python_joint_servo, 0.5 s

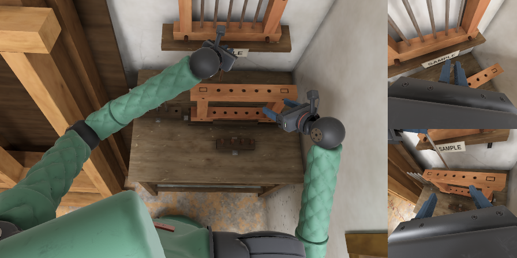R joints -12 24 25 138 60 -83 -12, 549 -390 421, 66 44 -61, 45 -88 -15, 78. L joints 42 7 -56 110 12 -81 31, 742 -227 462, 68 -41 -61, -56 -83 -7, 11. Torso joints 945. Base. Camera 141 -118 1271, 35 0 -94, 2 -100 0
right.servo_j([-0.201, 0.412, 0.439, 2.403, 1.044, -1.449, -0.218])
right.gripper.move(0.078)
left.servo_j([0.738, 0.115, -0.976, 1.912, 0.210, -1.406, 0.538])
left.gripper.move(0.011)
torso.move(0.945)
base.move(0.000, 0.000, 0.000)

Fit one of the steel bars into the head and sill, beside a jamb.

right.servo_j([-0.202, 0.412, 0.440, 2.405, 1.044, -1.450, -0.217])
left.servo_j([0.875, -0.005, -0.982, 1.821, 0.504, -1.364, 0.331])
left.gripper.move(0.000)
